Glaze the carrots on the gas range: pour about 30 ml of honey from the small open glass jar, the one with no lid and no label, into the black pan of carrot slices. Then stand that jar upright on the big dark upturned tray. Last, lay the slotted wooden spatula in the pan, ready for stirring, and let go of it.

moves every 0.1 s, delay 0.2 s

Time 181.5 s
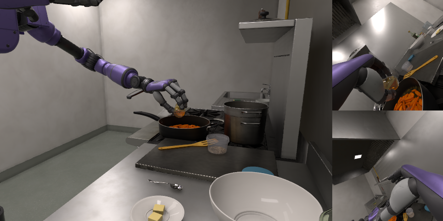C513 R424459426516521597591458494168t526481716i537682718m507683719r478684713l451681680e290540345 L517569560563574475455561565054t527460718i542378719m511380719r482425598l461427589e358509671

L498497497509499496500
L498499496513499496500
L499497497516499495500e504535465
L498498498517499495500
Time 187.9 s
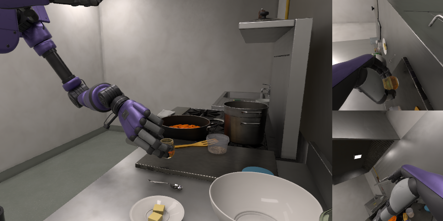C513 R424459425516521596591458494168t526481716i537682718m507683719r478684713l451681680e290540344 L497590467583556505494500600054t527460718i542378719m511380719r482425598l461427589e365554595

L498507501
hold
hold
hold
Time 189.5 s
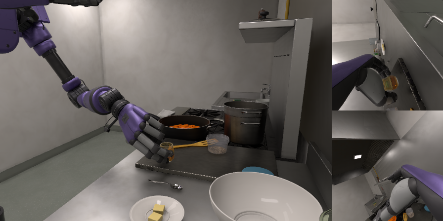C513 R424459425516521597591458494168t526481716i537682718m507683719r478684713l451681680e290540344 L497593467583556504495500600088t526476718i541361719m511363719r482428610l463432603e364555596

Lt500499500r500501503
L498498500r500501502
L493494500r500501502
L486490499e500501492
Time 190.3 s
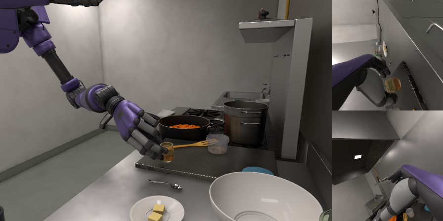C513 R424459425516521597591458494168t526481716i537682718m507683719r478684713l451681680e290540345 L489586467583556503495501600089t526476718i541361719m511361719r483430616l463432604e360556597

L475470498
L476466498
L479468499
L482472499
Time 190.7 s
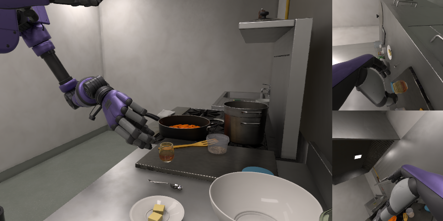C513 R424459425516521597591458494168t526481716i537682718m507683719r478684713l451681680e290540345 L478574466583555503496501600089t526476718i541361719m511361719r483430616l463432604e358557599

L486477499
L489480499
L491485500
L494490500
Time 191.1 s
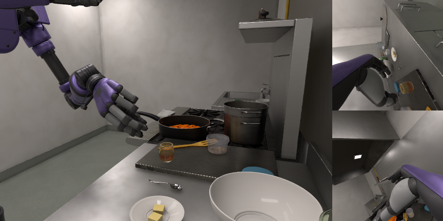C513 R424459425516521597591458494168t526481716i537682718m507683719r478684713l451681680e290540345 L472563466583556503495501600089t526476718i541361719m511361719r483430616l463432604e358557598

L497494500
hold
hold
hold
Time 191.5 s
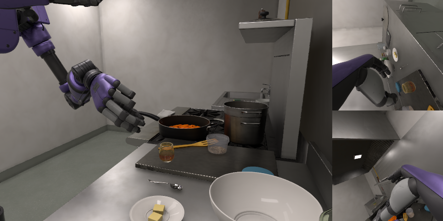C513 R424459425516521597591458494168t526481716i537682718m507683719r478684713l451681680e290540344 L471561466583556504495500600089t526476718i541361719m511361719r483430616l463432604e359557597

L498499500
hold
Lt500501501i499498501m500502499
Lt500510502i497487503m499520491
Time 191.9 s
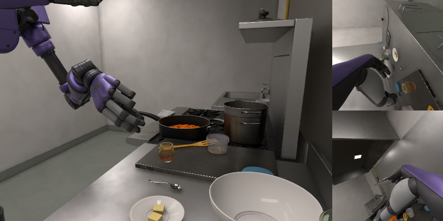C513 R424459425516521596591458494168t526481716i537682718m507683719r478684713l451681680e290540344 L471561466583556504495500600089t526476718i541361719m511361719r483430616l463432604e359557597

Lt500525502i492478502m498550463
Lt501529500i491467498m499556431
Lt501528497i490472495m501535429
Lt500519496i493483496m502512461
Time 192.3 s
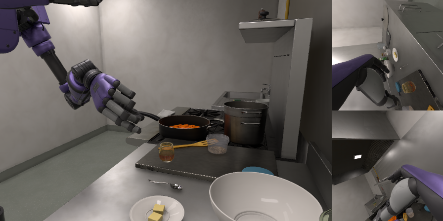C513 R424459425516521597591458494168t526481716i537682718m507683719r478684713l451681680e290540344 L471561466583556504495500600100t526500720i534335722m509413676r483430616l463432604e359557597

Lm501504487
Lm500500493
Lt500501500m500498494
hold
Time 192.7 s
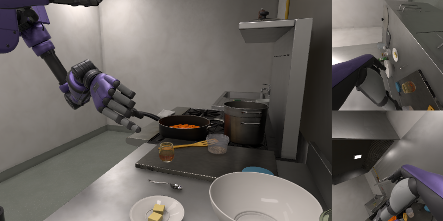C513 R424459425516521597591458494168t526481716i537682718m507683719r478684713l451681680e290540344 L471561466583556504495500600121t526519716i527318717m510426634r483430616l463432604e359557597

L500499501t500489502i499504501
L504500504500499503500t500483502i499511502
L509501509499499506500t500485501i500512502
L516502514498498509500t500490500i500514501
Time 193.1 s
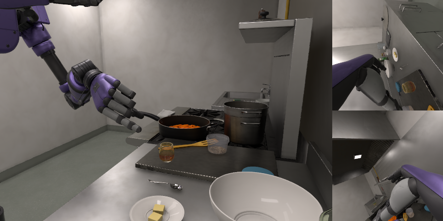C513 R424459425516521597591458494168t526481716i537682718m507683719r478684713l451681680e290540344 L471561467582557505494500600108t526508718i526324719m511424630r483430616l463432604e359557597

L521503519498497512500t500490500i500511500e525487496
L526504523498497515500t500489500i500510500e530483496
L530504525497497516500t500489500i500510500
L532505526496496517500t500490500i500510500
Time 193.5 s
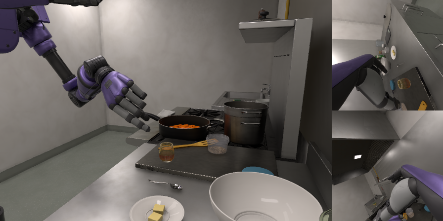C513 R424459425516521596591458494168t526481716i537682718m507683719r478684713l451681680e290540344 L480564474571570506491501600085t526493718i526340720m511424630r483430616l463432604e368552599

L533506528497495518500t500491500i500510500
L533505528497495518500t500491500i500510500
L533505528496496517500t500491500i500511500
L534508529497496516500t500491500i500511500e531478484
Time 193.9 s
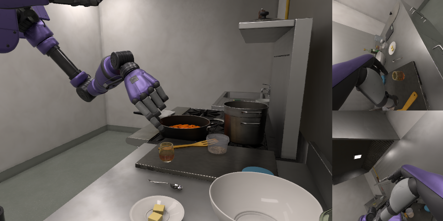C513 R424459425516521596591458494168t526481716i537682718m507683719r478684713l451681680e289540344 L493568486548587506484502599066t526481718i526354720m511424630r483430616l463432604e381543599

L536511529497495516500t500491500i500512499
L536515527497495515500t500491498i500513490
L535518525498495513500t500491492i501512484
L530521520498496509500t500491487i502511481
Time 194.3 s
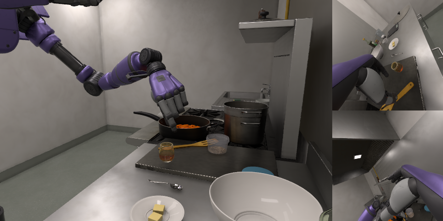C513 R424459425516521596591458493168t526481716i537682718m507683719r478684713l451681680e289540344 L508574498522597504479501598045t527469718i526371716m511424630r483430616l463432604e393533595

L524522515499497504500t500494488i502510489
L517521510t500500498i501504495
L512518506501498497500t501499499i501502499
L507513503t502495492i500503499
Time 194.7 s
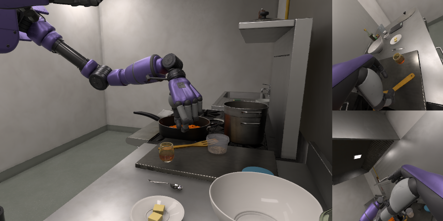C513 R424459425516521596591458494168t526481716i537682718m507683719r478684713l451681680e289540344 L519584504509600502476500597030t527460705i529384698m511424630r483430616l463432604e401525589

L504509502t502490493i500502500
L501505501t500493498i501507498m500500497r500500497l500499497
Lt500500499i500501500m500500501r500500499l500499500
Lt501500496m500500501r500500501l500500501
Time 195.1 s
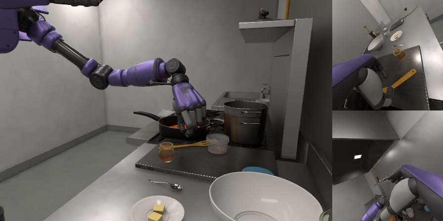C513 R424459425516521596591458494168t526481716i537682718m507683719r478684713l451681680e290540344 L522589505510599503475500597021t528452700i530386698m511424629r483430615l463432604e402525588

Lt501499496
Lt501497498
hold
L500498501t500498500
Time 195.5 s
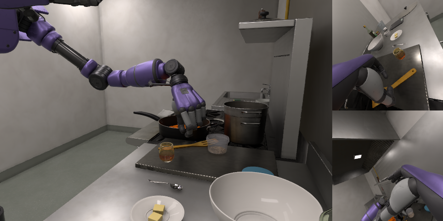C513 R424459425516521597591458494168t526481716i537682718m507683719r478684713l451681680e290540345 L522589505512599503475500597021t529452696i529386698m511424630r483430616l463432605e401526589

hold
hold
hold
L502505501
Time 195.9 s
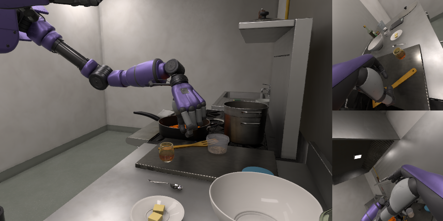C513 R424459425516521596591458494168t526481716i537682718m507683719r478684713l451681680e290540345 L523589505512599503475500597019t529450696i529386698m511424630r483430616l463432605e401525588

L505513501
L506519502
L506521502
L504519501
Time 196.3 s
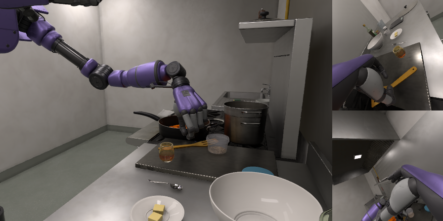C513 R424459425516521596591458494168t526481716i537682718m507683719r478684713l451681680e290540344 L525594506511599503475500597019t529450696i529386698m511424630r483430616l463432605e402524586

L501515501
L499511501
L498508501
L498503500
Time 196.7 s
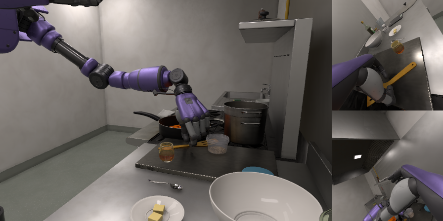C513 R424459425516521596591458494168t526481716i537682718m507683719r478684713l451681680e290540344 L527602506511599503475500597019t529450696i529386698m511424630r483430616l463432605e403524583

hold
hold
Lt500495500i500504501
hold
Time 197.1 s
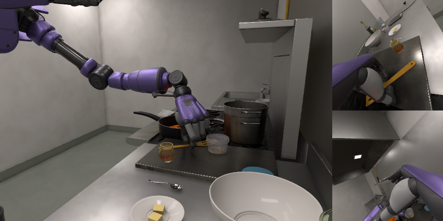C513 R424459425516521596591458494168t526481716i537682718m507683719r478684713l451681680e290540345 L527603506512599503475500597019t529450696i530386697m511424630r483430616l463432605e402524583

L498501501i500505500
Lt500498500i501505500
Lt500498500i501505500
Lt500498500i500505500
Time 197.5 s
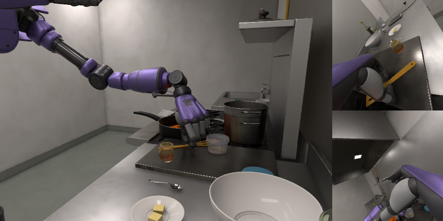C513 R424459425516521597591458494168t526481716i537682718m507683719r478684713l451681680e290540345 L527603506512599503475500597011t529445696i530391698m511424629r483430616l463432605e402525583

Lt500497500i500505500
Lt500497500i500505500
Lt500497500
Lt500497500i501504501
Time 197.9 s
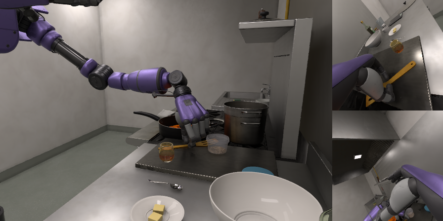C513 R424459425516521597591458494168t526481716i537682718m507683719r478684713l451681680e290540345 L527603506512599503475500597005t529442696i531396698m511424629r483430616l463432605e402525583

Lt500497500i501504501m499499501
Lt500496500i501504501
Lt500496500i501505500
Lt500501499i500501499
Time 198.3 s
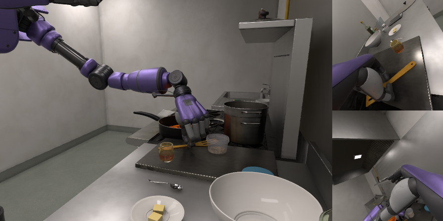C513 R424459425516521597591458494168t526481716i537682718m507683719r478684713l451681680e290540345 L527603506512599503475500597000t529438696i532400698m510424630r483430616l463432605e402524583

Lt500498498i500504498m500500498r500500498l501500498
Lt501497498m500500495r500499495l501499496
Lt501495499i500504499m501501494r500500495l501499495
Lt501494498i500505498m501500494r500500495l500499496
